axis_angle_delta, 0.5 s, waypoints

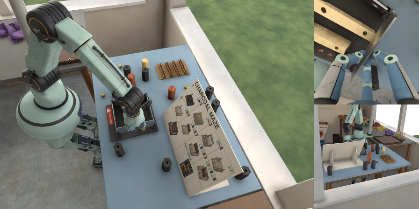R 337 -284 92, 0 7 -100, 0 -100 -7, 0, tips 0 -9 147, 7 5 145, -5 5 145. Base. Camera 321 -721 932, 14 53 -84, 97 -24 1

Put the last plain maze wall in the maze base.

position: 0.0 0.0 -2.0; gripper: 0.0; thumb: 0.0 1.2 -0.7; index: -1.0 -0.7 -0.7; middle: 1.1 -0.8 -0.8
base: 0.0 0.0 0.0
